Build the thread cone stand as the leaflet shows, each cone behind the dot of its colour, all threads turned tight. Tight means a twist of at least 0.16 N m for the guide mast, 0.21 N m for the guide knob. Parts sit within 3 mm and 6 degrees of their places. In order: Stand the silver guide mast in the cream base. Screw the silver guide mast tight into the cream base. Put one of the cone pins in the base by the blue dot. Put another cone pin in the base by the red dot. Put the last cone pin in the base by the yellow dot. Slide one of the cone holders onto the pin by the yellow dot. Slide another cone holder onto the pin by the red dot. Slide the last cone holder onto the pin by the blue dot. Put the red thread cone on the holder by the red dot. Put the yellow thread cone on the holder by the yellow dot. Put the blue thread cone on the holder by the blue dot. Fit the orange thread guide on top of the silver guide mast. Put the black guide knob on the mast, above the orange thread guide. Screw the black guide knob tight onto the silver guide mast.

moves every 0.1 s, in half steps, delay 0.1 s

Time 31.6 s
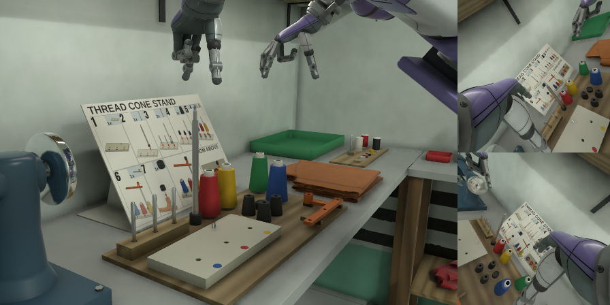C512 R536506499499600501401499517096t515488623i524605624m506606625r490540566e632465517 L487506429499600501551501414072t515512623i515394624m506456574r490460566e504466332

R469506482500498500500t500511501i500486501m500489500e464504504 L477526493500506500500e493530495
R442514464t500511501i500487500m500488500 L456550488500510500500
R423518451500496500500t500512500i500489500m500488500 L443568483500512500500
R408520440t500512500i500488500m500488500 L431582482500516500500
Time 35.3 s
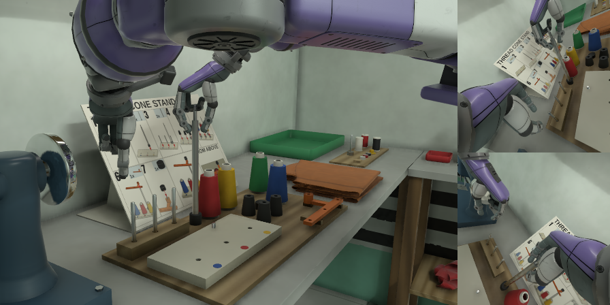C512 R483533464500600500400500508014t515533625i524562625m506562625r490540566e573471498 L455544420500600500527500404011t515473624i516436626m506457575r490460566e499485335

Rt500505500i500495500m500495500 Lt500499500i499500500m500500499r500500499
Rt500505500i500495500m500495500 Lt499500500m500500501r501500500
Rt500501500i499498500m500499500 Lm500500501r500500501
Rt501506498i499498499m500497498r500500499 Li500499500
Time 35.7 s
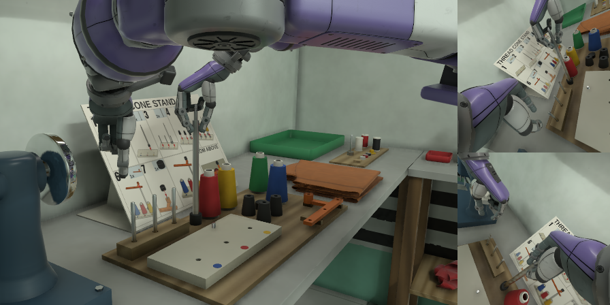C512 R483533464500600500400500508008t515535625i524558626m506558626r490540566e573471498 L455544420500600500527500404010t515471624i515436626m506457575r490460566e499485335

Rt501512496i499496498m500495497r500500497
Rt502516494i499494497m500493496
R500498500t501514495r500500497
R500496500t501514495i498492498m499493497r500500497
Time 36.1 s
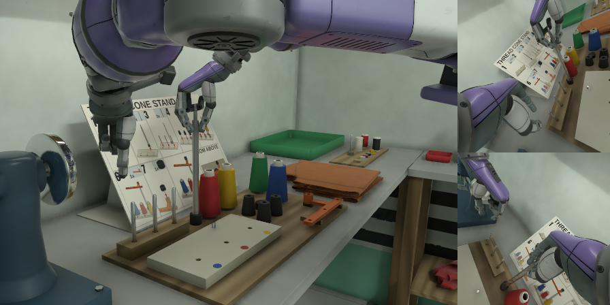C512 R483533464500600500400500508005t515538624i524558625m506558625r490540563e573471498 L455544420500600500527500404010t515471624i515436625m506457575r490460566e499485335

R500490500m499492497
R500486500r500500497
R500480500
R502476499m500493497r500501497
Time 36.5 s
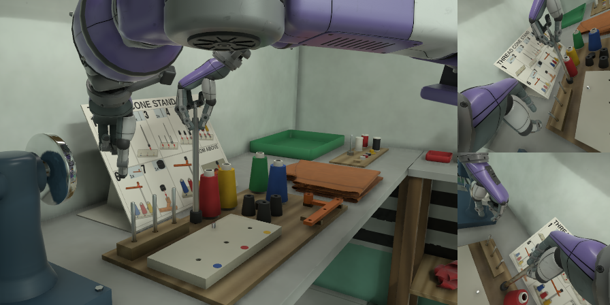C512 R483531464500600500400500508005t515537624i524557626m506557625r490540559e573470498 L455544420500600500527500404010t515471624i515436625m506457575r490460566e499485335

R504470494500502500500
R507466488500504500500
R514464473500508500500r500501499
R523470460499510498500e501464484
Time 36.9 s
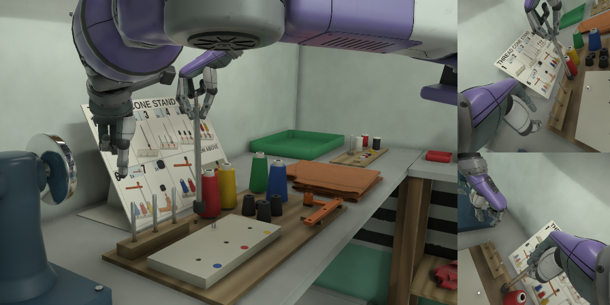C512 R484525462500600500401500511005t515537624i524557626m506557625r490541557e574467497 L455544420500600500527500404010t515471624i515436625m506457575r490460566e499485335

R531478445500512500500
R536492440500512500500r500501499
R533500444500510500500
R527506456500508500500
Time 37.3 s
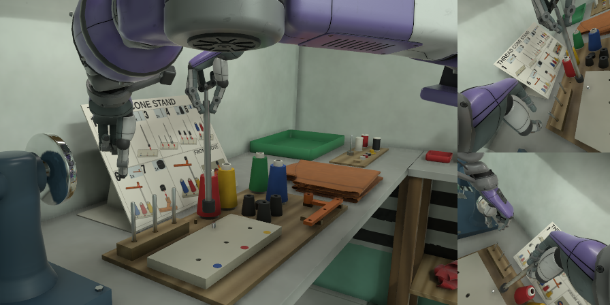C512 R491522450500600500402500519005t515537624i524557626m506557625r490543556e573461494 L455544420500600500527500404010t515471624i515436625m506457575r490460566e499485334

R517508472500506500500
R508510485
R502508495
hold
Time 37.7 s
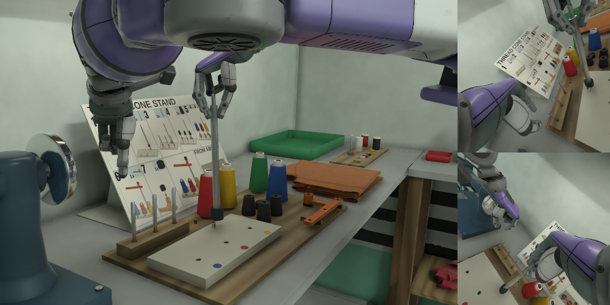C512 R493524446500600500402500522005t515537624i524557626m506557625r490543556e572461492 L455544420500600500527500404010t515471624i515436625m506457575r490460566e499485334

R500502500
hold
hold
hold
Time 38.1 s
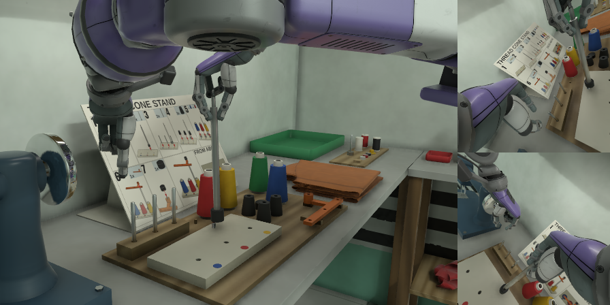C512 R493524446500600500402500522005t515537624i524557626m506557625r490543556e572461492 L455544420500600500527500404010t515471624i515436625m506457575r490460566e499485334

hold
hold
R497500499t500513495
R495502498
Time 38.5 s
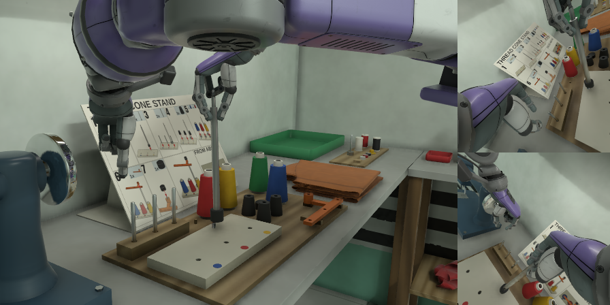C512 R493524446500600500402500522005t515537624i524557626m506557625r490543556e572461492 L455544420500600500527500404010t515471624i515436625m506457575r490460566e499485334

R495504498
R495504498
R495504498
R495504498
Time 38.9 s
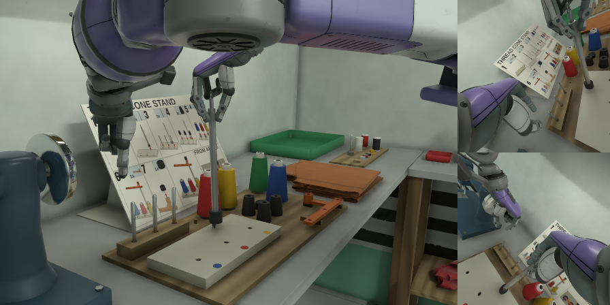C512 R492525446500600500402500522005t514537624i524557626m506557625r490543556e571462491 L455544420500600500527500404010t515471624i515436625m506457575r490460566e499485334

R497506499
hold
R500504500
hold
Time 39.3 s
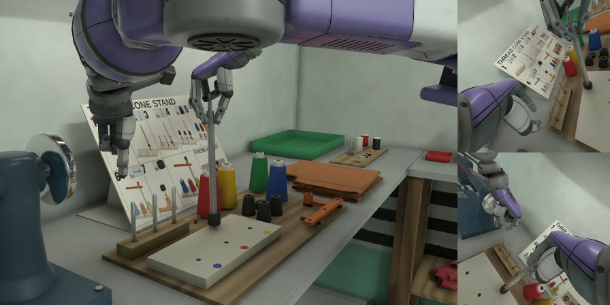C512 R491526446500600500402500522005t514537624i524557626m506557625r490543556e570462491 L455544420500600500527500404010t515471624i515436625m506457575r490460566e499485334

hold
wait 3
R503500501
R505500502
R508500503500500504500
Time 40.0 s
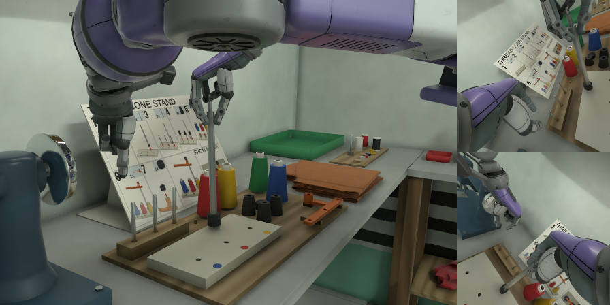C512 R492527446500600500402500522005t514537624i524557626m506557625r490543556e570462492 L455544420500600500527500404010t515471624i515436625m506457575r490460566e499485334

R510502502498500505500e511494508
R508502503498500505500
R505502502
R502500499
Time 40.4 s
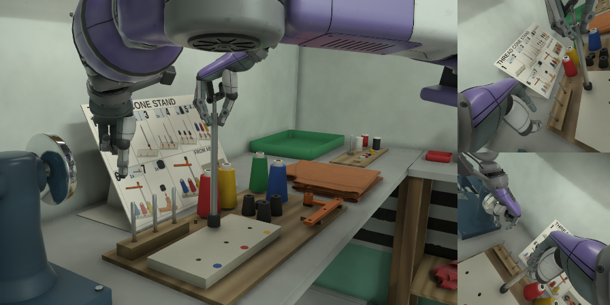C512 R493527446496600499402496522005t514537624i524556626m506557625r490543556e572462493 L455544420500600500527500404010t515471624i515436625m506457575r490460566e499486334

hold
hold
R501498502500500496500
R501498502501504493500
R501498502501518493500
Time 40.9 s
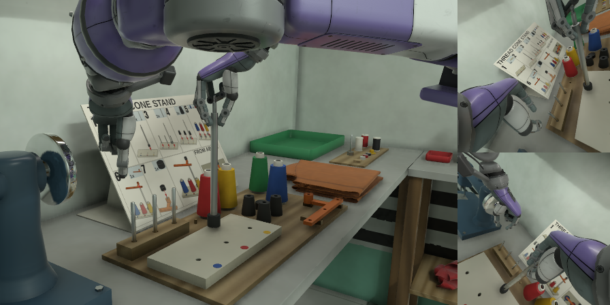C512 R493527446497600499402497522005t514537624i524557626m506557625r490543556e572462493 L455544420500600500527500404010t515471624i515436625m506457575r490460566e499486334

R503498501501538497500
R502498499502568499500e467482447
R502498499502590499500
R501498497500604500500
